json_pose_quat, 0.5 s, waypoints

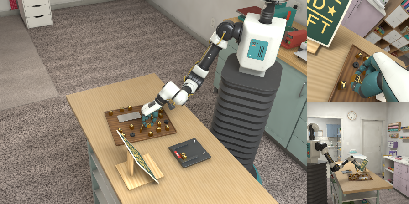R 481 -429 83, 1 0 -100, 58 -82 0, 7, tips 15 32 124, 15 62 125, 7 45 63, -10 43 56, -22 41 51. Base. Camera 1660 16 1204, -74 -27 -61, -37 93 4
{"arm": {"position": [0.481, -0.429, 0.083], "rotation": [0.000, 0.953, 0.303, 0.005], "gripper": 0.007, "thumb": [0.015, 0.032, 0.124], "index": [0.015, 0.062, 0.125], "middle": [0.007, 0.045, 0.063], "ring": [-0.010, 0.043, 0.056], "little": [-0.022, 0.041, 0.051]}, "base": [0.000, 0.000, 0.000]}

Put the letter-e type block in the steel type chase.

{"arm": {"position": [0.473, -0.413, 0.084], "rotation": [0.000, 0.957, 0.290, 0.001], "gripper": 0.000, "thumb": [0.018, 0.059, 0.113], "index": [0.020, 0.038, 0.115], "middle": [0.007, 0.045, 0.062], "little": [-0.021, 0.041, 0.051]}, "base": [0.000, 0.000, -0.001]}
